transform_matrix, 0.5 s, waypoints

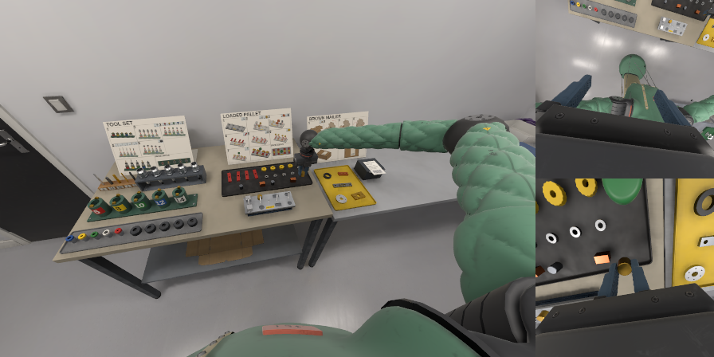R 803 -324 73, 0 0 -100, 1 -100 0, 23. L 420 261 870, 0 0 -100, 0 -100 0, 110. Base. Head -10 45. Camera 143 -15 740, 69 -12 -71, -17 -98 0
right matrix: 1.000 0.011 0.001 0.803 0.011 -1.000 0.003 -0.324 0.001 -0.003 -1.000 0.073; gripper: 0.023
left matrix: 1.000 0.001 0.001 0.420 0.001 -1.000 -0.003 0.261 0.001 0.003 -1.000 0.870; gripper: 0.110
base: 0.000 0.000 0.000
head: -0.175 0.784

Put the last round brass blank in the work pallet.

right matrix: 1.000 0.010 0.000 0.696 0.010 -1.000 0.002 -0.162 0.000 -0.002 -1.000 0.119; gripper: 0.000
left matrix: 1.000 0.001 0.000 0.419 0.001 -1.000 -0.004 0.262 0.000 0.004 -1.000 0.870
